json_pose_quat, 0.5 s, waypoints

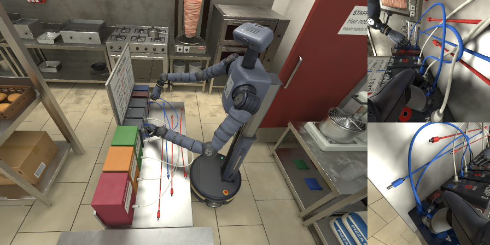R 670 -298 88, 65 -30 -69, -14 85 -50, 1, tips 17 36 123, 16 60 125, 6 45 63, -10 43 56, -22 42 51. L 626 110 51, 68 4 -74, -7 100 -1, 2, tips 16 -35 123, 16 -59 125, 7 -45 63, -10 -43 56, -22 -42 51. Base. Camera 366 925 1002, 1 -72 -70, -100 -7 6
{"right": {"position": [0.670, -0.298, 0.088], "rotation": [0.323, -0.154, 0.907, -0.221], "gripper": 0.001, "thumb": [0.017, 0.036, 0.123], "index": [0.016, 0.060, 0.125], "middle": [0.006, 0.045, 0.063], "ring": [-0.010, 0.043, 0.056], "little": [-0.022, 0.042, 0.051]}, "left": {"position": [0.626, 0.110, 0.051], "rotation": [0.363, -0.034, 0.931, 0.010], "gripper": 0.002, "thumb": [0.016, -0.035, 0.123], "index": [0.016, -0.059, 0.125], "middle": [0.007, -0.045, 0.063], "ring": [-0.010, -0.043, 0.056], "little": [-0.022, -0.042, 0.051]}, "base": [0.000, 0.000, 0.000]}

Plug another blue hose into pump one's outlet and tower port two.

{"right": {"position": [0.693, -0.299, 0.090], "rotation": [0.320, -0.175, 0.906, -0.213], "gripper": 0.000, "thumb": [0.020, 0.072, 0.104], "index": [0.024, 0.022, 0.103], "little": [-0.021, 0.042, 0.051]}, "left": {"position": [0.647, 0.120, 0.050], "rotation": [0.366, -0.011, 0.931, 0.006], "gripper": 0.000, "thumb": [0.020, -0.072, 0.104], "index": [0.024, -0.020, 0.103]}}
